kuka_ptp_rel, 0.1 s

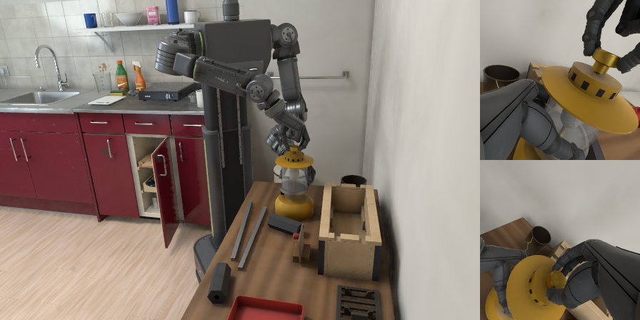R joints 91 22 -108 77 101 -37 -12, 589 -8 225, 0 -2 -100, 48 88 -2, 24, tips 12 23 104, 20 60 106, 5 60 105, -8 33 49, -18 33 44. L joints 14 4 -40 85 137 46 -46, 585 1 120, 68 -57 -46, -65 -76 -1, 75, tips 13 4 104, 18 -85 106, 4 -82 106, -10 -80 102, -23 -79 90. Torso joints 816. Base. Camera 1562 -507 624, -88 30 -37, 34 94 -5

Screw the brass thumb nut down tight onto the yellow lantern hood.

R: PTP_REL {A1 -1.96, A2 -3.91, A3 3.97, A4 -8.94, A5 3.97, A6 -9.98, A7 -16.30}
R: GRIP(20.5)
R: SET_thumb({thumb_x 0.8, thumb_y 1.1, thumb_z -0.1})
R: SET_index({index_x -0.5, index_y -1.3, index_z -0.5})
R: SET_ring({ring_x 0.0, ring_y 0.0, ring_z 3.0})
R: SET_little({little_x -0.1, little_y 0.0, little_z 3.0})
L: GRIP(59.4)
